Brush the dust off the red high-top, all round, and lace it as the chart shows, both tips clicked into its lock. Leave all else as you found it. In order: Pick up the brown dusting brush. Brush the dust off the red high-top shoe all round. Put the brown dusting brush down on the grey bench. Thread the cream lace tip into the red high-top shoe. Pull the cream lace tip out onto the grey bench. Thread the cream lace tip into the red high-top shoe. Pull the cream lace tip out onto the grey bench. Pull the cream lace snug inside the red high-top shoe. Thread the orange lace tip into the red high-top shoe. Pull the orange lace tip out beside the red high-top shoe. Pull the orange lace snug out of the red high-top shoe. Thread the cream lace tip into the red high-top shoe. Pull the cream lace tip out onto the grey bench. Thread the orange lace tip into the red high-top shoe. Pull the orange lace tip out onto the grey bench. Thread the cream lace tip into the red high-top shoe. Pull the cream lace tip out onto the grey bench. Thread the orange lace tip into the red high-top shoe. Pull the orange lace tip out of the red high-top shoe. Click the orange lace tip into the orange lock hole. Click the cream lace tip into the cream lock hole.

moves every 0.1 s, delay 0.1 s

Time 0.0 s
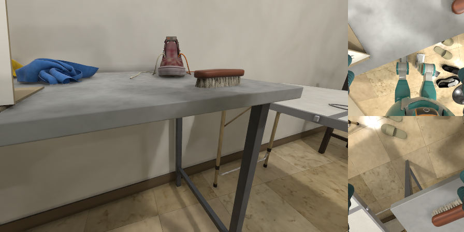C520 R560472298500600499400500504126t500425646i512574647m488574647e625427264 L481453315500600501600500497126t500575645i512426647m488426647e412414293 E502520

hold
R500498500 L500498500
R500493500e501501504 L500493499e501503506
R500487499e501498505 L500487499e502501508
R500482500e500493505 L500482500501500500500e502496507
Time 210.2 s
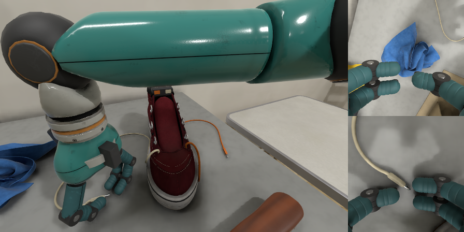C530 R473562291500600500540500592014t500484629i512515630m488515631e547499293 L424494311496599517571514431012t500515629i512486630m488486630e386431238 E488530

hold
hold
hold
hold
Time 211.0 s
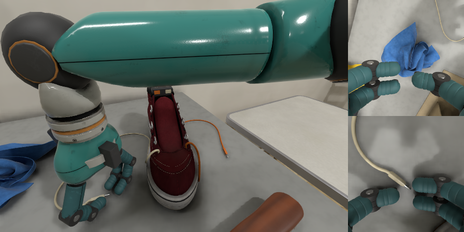C530 R473563291500600500540500592014t500484629i512515630m488515631e547499293 L423494311496599517571514431012t500515629i512486630m488486630e386431238 E488530

hold
hold
hold
hold
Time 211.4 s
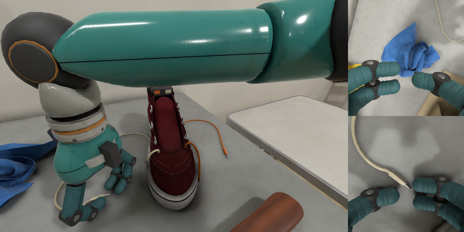C530 R473563291500600500540500592014t500484629i512515630m488515631e547499293 L423494311496599517571514431012t500515629i512486630m488486630e386431238 E488530

hold
hold
R500495500
R500490500
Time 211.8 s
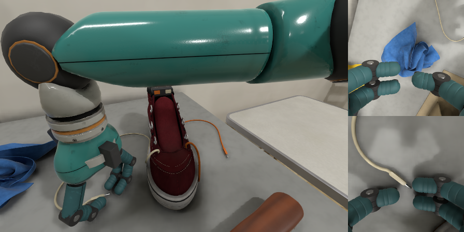C530 R473562290500600500540500592014t500484629i512515630m488515631e547499293 L423494311496599517571514431012t500515629i512486630m488486630e386431238 E488530

R502481501
R505474501
R511465503
R517458504
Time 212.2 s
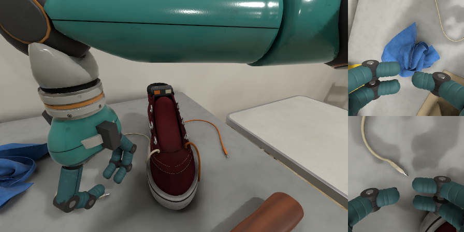C530 R474553291500600500540500592014t500484629i512515630m488515631e548496295 L424494311496599517571514431012t500515629i512486630m488486630e386431238 E488530

R522454506
R524455507e521475510 L501501500
R529462509501500499500e527475509 L504506498
R534471512502500500500e534470508 L509512496499500500500
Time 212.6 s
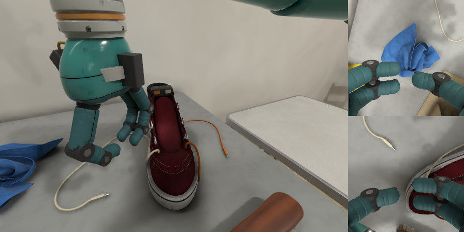C530 R484534294500600501540499592014t500484629i512515630m488515631e557487299 L424494311496599517571514431012t500515629i512486630m488486630e386431238 E488530

R542482515503499500500e544475505 L517521492498500500500
R547490519504499500500e549485499 L523527490497500500500
R549495520504499501500e551493494 L525530489497500499500
R550495520504498501500e552492490 L525530488498500499500
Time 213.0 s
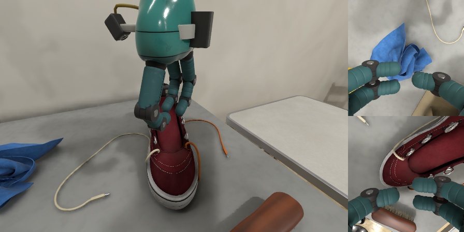C530 R502527301499600506539495592014t500484629i512515630m488515631e574477301 L431504307497599513571512430012t500515629i512486630m488486630e387433242 E488530

R549495520504498500500e550491486 L525532487497500499500
R548495520504499500500e548490482 L525531488497500499500
R549495520505499501500e548489479 L525531488497500499500
R547497518504499500500 L525532488497500499500
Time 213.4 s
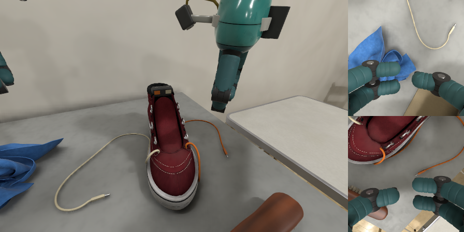C530 R523525310497599512537489592014t500484629i512515630m488515631e596473295 L442517302498600510571508430012t500515629i512486630m488486630e390437248 E488530

R537497514503499500500 L525532488497500500500
R525496511503499500500 L525530488498500500500
R512498506 L525531488498500499500
R504500502 L525531488497500499500
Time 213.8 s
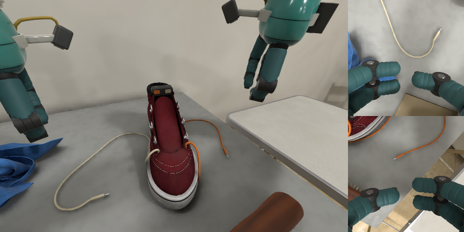C530 R537523315496598517536485592014t500484629i512515630m488515631e611469287 L453531297498600505571505430012t500515629i512486630m488486630e395443256 E488530

R500501500 L524531488497500499500
L524529489497500499500
L519523491e515513512
L513516494499500499500e511508508
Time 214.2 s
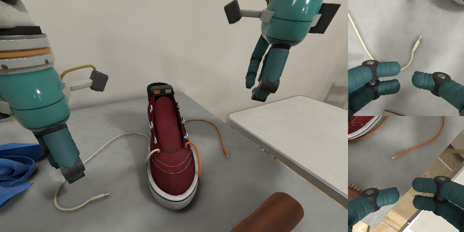C530 R538524315497598517536485592014t500484629i512515630m488515631e612469286 L464544292499600501571501430012t500515629i512486630m488486630e402451264 E488530

L506508497
hold
hold
hold
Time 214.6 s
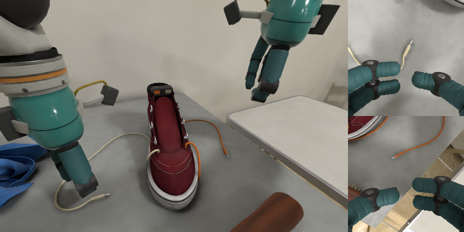C530 R538524315497598517536485592014t500484629i512515630m488515631e612469286 L466547291500600500571500430012t500515629i512486630m488486630e405453266 E488530

L500510500t500501500i500499500m500499500
L500521500
L500526499499499500500
L501523500
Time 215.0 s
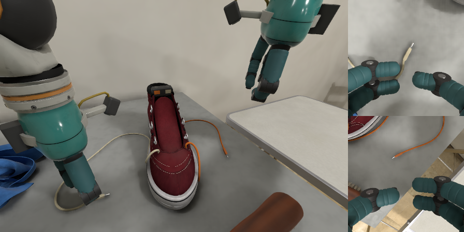C530 R538524315497598517536485592014t500484629i512515630m488515631e612469286 L466553291500600500571500430013t500516629i512485631m488485630e406456266 E488530

L500514500
hold
hold
hold
Le502496501
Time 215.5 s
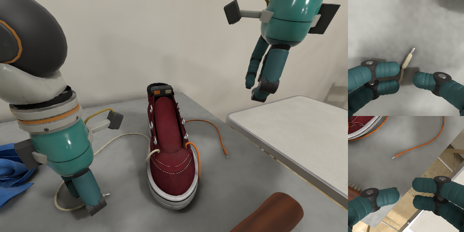C530 R538524315497598517536485592014t500484629i512515630m488515631e612469286 L466558291500600500572500430014t500516629i512485631m488485630e407461267 E488530

Le508487504
Le513479506
Le517476506
Le519476506
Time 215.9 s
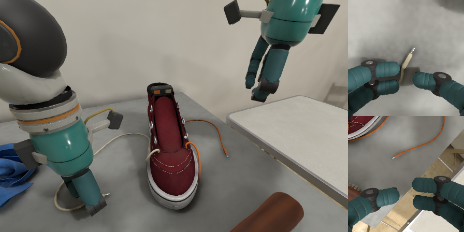C530 R538524315497598517536485592014t500484629i512515630m488515631e612469286 L466558291500600500572500430014t500516629i512485631m488485630e409456269 E488530

Le519477505
hold
hold
hold
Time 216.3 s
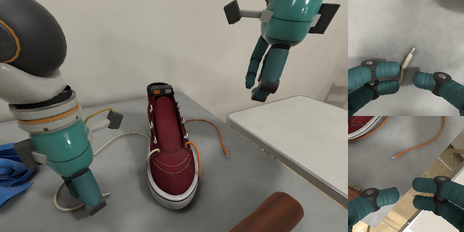C530 R538524315497598517536485592014t500484629i512515630m488515631e612469286 L466557291500600500572500430014t500516629i512485631m488485630e416447271 E488530

L499503500
L498506500500501500500e503502501
L498508500
L499507501501501500500
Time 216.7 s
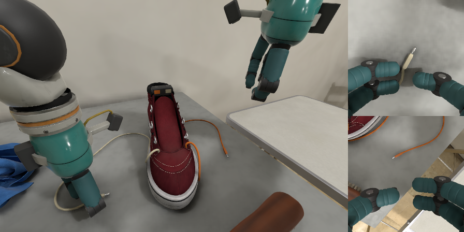C530 R538524315497598517536485592014t500484629i512515630m488515631e612469286 L466559290500600500571500430014t500516629i512485631m488485630e416448271 E488530

hold
L499501501
hold
hold
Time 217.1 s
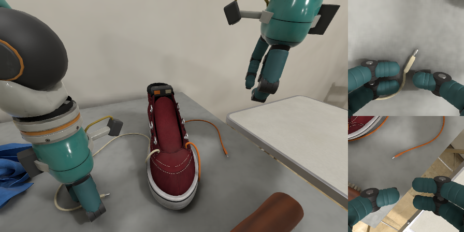C530 R538524315497598517536485592014t500484629i512515630m488515631e612469286 L465561291500600500571500429014t500516629i512485631m488485630e417449271 E488530

hold
L500502500
L500505500
L500506499
L500506499
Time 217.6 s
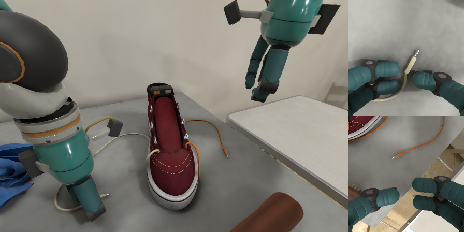C530 R538524315497598517536485592014t500484629i512515630m488515631e612469286 L465561291500600500571500429014t500516629i512485631m488485630e417450271 E488530

L500500500
Lt500500501
Li500500501
hold
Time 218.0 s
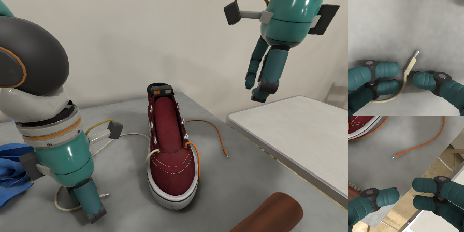C530 R538524315497598517536485592014t500484629i512515630m488515631e612469286 L465562291500600500571500429014t500516629i512485630m488485630e417450271 E488530

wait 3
L501499500
hold
hold
L501500500
L501501501
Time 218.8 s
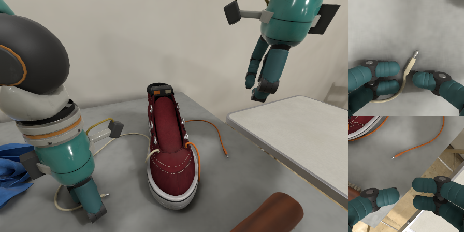C530 R538524315497598517536485592014t500484629i512515630m488515631e612469286 L465562291500600500571500429014t500516630i512485631m488485630e417450271 E488530

hold
L500501500
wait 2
Lt500495500i500505500m500504501
hold
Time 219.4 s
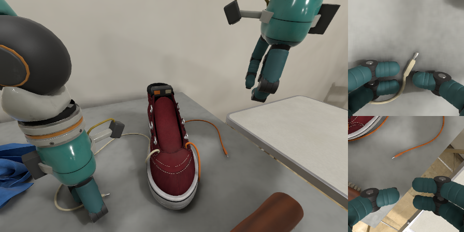C530 R538524315497598517536485592014t500484629i512515630m488515631e612469286 L466562291500600500571500429013t500516630i512485631m488485630e417450271 E488530

L500501500t500495500i500505500m500505500
Lt500496500i500505500m500505500
Lt500496500i500505500m500505500
Li500505500m500505500
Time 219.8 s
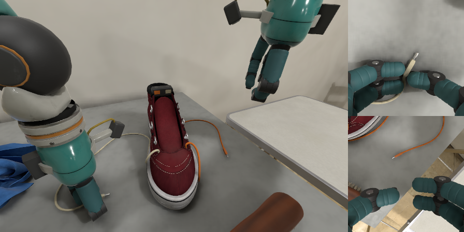C530 R538524315497598517536485592014t500484629i512515630m488515631e612469286 L466562291500600500571500429001t500510630i512491631m488491631e417451271 E488530

Lt500501500i500501500m500505500
Lm500505500
Li500500499m500505499
Lt500498499i500502499m500501499
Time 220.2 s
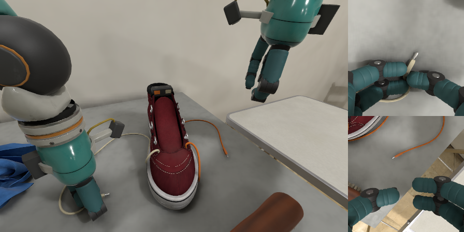C530 R538524315497598517536485592014t500484629i512515630m488515631e612469286 L466562291500600500571500429000t500510630i512493631m488496631e417451271 E488530

Lt500496498i500503499m500501499
Lm500500499
Lt500496497i500504498m500501498
Lt500495497i500505498m500502498
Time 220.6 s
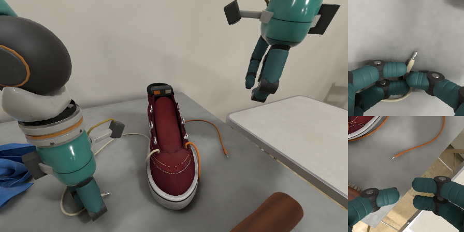C530 R538524315497598517536485592014t500484629i512515630m488515631e612469286 L466562291500600500571500429000t500509629i512493631m488497630e417451271 E488530

hold
hold
L500496500
L500492500
L502484501500500501500
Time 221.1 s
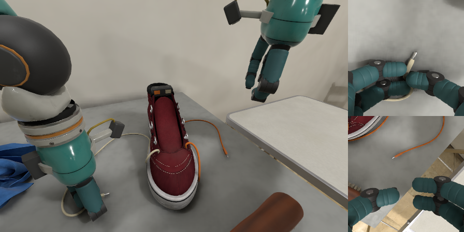C530 R538524315497598517536485592014t500484629i512515630m488515631e612469286 L466562291500600500571500429000t500509629i512492631m488498629e417450271 E488530

L506476502501499502500
L514467506503497505500
L521461508504495508500e528470502
L526459510505494510500e537469502
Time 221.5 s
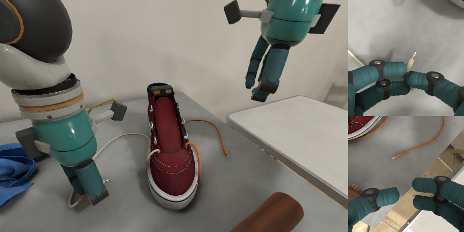C530 R538524315497598517536485592014t500484629i512515630m488515631e612469286 L467554292498600502571503430000t500509629i512492631m488498629e419443271 E488530

L529460511506494510500e539473501
L529472511505495509500e539485503
L529486512504495507500e539494505
L529497512504496506500
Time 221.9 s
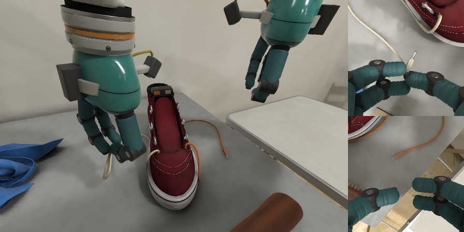C530 R538524315497598517536485592014t500484629i512515630m488515631e612469286 L478537296484598509576518437000t500509629i512492631m488498629e435433271 E488530

L530502512504497505500
L531505512504497505500
L529506511503497504500
L522505509503498503500
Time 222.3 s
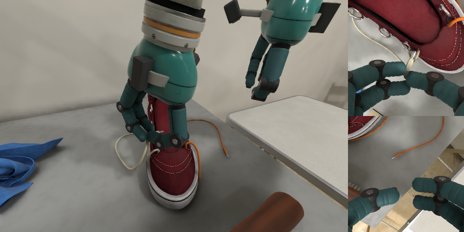C530 R538523315497598517536485592014t500484629i512515630m488515631e612469286 L493536302474596513577529444000t500509629i512492631m488498629e452435274 E488530

L515504507502499502500
L507502503
L502500501501500500500
hold
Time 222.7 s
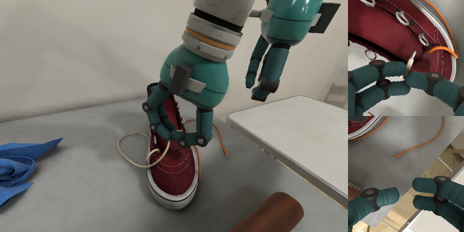C530 R538523315497598517536485592014t500484629i512515630m488515631e612469286 L500537305470594515578533446000t500509629i512492631m488498629e460439274 E488530

L500500500
hold
L501502500
L501504500
L502507500500499500500
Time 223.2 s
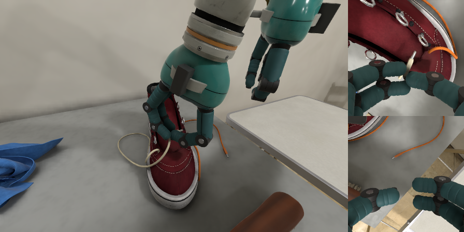C530 R538524315497598517536485592014t500484629i512515630m488515631e612469286 L500537305470594516578533446000t500509629i512492631m488498629e460439274 E488530

L503508501
L503508501e508504499
L503506501501500500500e507503499
L503503502e504502500
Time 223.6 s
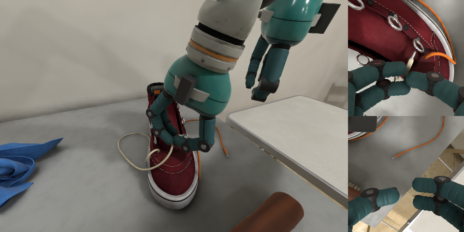C530 R538524315497598517536485592014t500484629i512515630m488515631e612469286 L501541305470594515578533447000t500509629i512492631m488498629e462442274 E488530

L502503501
L503501502500501499500
L503500503500502498500
L503501503500502496500
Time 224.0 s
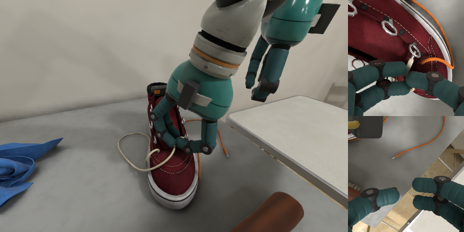C530 R538524315497598517536485592014t500484629i512515630m488515631e612469286 L502542306471594517578534447000t500509629i512492631m488498629e463442274 E488530

L503501503501502495500
L503501504501503495500
L503501504501503495500
L504501503501503494500
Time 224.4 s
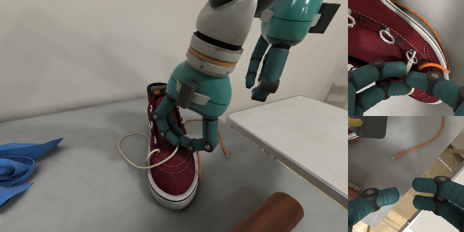C530 R538524315497598517536485592014t500484629i512515630m488515631e612469286 L504542307477596518578529445000t500509629i512492631m488498629e461442275 E488530

L504501503501503494500
L502501503501503496500
L501501502500502497500
L501500501
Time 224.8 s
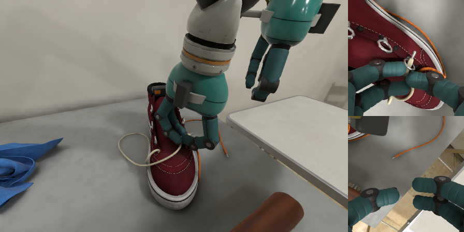C530 R538524315497598517536485592014t500484629i512515630m488515631e612469286 L505542309485597520578524442000t500509629i512492631m488498629e457442275 E488530

hold
hold
hold
Lt500496498i500504498m500500499
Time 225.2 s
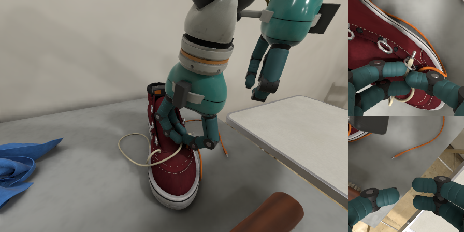C530 R538524315497598517536485592014t500484629i512515630m488515631e612469286 L505543309487597520577523441000t500509629i512492631m488498629e456442275 E488530

Lt500500499i500500499m500495501
Lt500505500i500495499m500490501
Lt500507500i500494499m500489501
Li500494500m500492501
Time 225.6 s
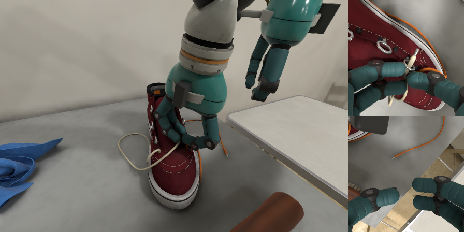C530 R538524315497598517536485592014t500484629i512515630m488515631e612469286 L505543309487597520577523441000t500510629i512491631m488494630e456442275 E488530

hold
Li500499500
hold
Lt500501501
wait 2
L500498499
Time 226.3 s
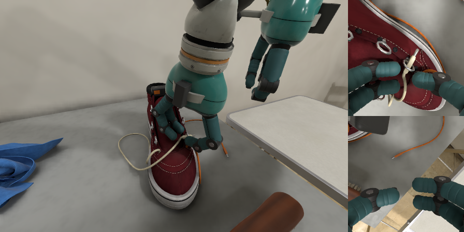C530 R538524315497598517536485592014t500484629i512515630m488515631e612469286 L505543309487597520577523441012t500516630i512486630m488486630e456442275 E488530

L500495499
L500491498
L498487496
L489481491t500499499
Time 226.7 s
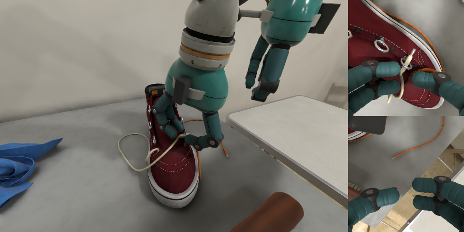C530 R538524315497598517536485592014t500484629i512515630m488515631e612469286 L505541308487597520577523441013t500516630i512486630m488486630e456441275 E488530

R499501500 L478476486e479472492
R492504499499498499500 L468473483500502501500t500499500e471468488
R483510497498496499500 L462473482498506501500e462471486
R471516496497494499500 L456478486495518502500e452480486
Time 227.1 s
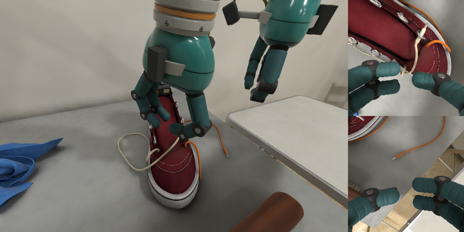C530 R537524315497598517535485592014t500484629i512515630m488515631e610470287 L499532304487597521577523441012t500515629i512486630m488486630e447430272 E488530

R462523495496492498500 L452486490492531503500e445490486
R460523495496491498500 L450491493491540503500e443497484
R463522495497492499500 L449493495491545503500e443500480
R470519495498494499500 L449495496491547502500e445506478
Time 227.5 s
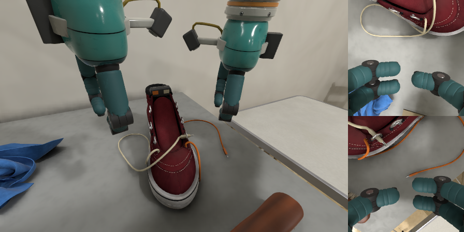C530 R522533313498599511524490597014t500484629i512515630m488515631e597477294 L477524298491598517546519413012t500515630i512486630m488486630e425425265 E488530

R478515496 L451495496492546502500e443515476
R486511497 L460496496494538501500e453518478
R491508498 L471497498496528500500
R496504499 L484498499498516500500
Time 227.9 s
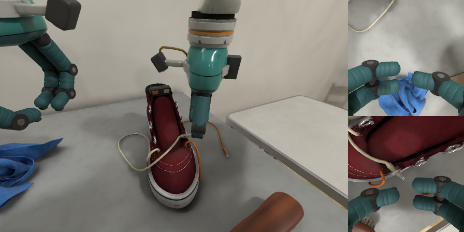C530 R512540311499600509518492598014t500484629i512515630m488515631e587482297 L457522296497599510484510402012t500515630i512486630m488486630e402430256 E488530

L494501499499506501500
L500500500
hold
hold
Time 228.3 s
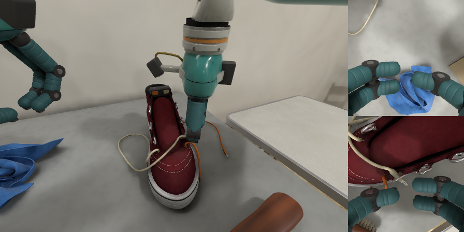C530 R511541311498600509519491598014t500484629i512515630m488515631e586482297 L453522296498600509470508405012t500515630i512486630m488486630e398431253 E488530

R500501500501503503500
R501503499502507507500
R503506498503511510500
R503507499504513511500
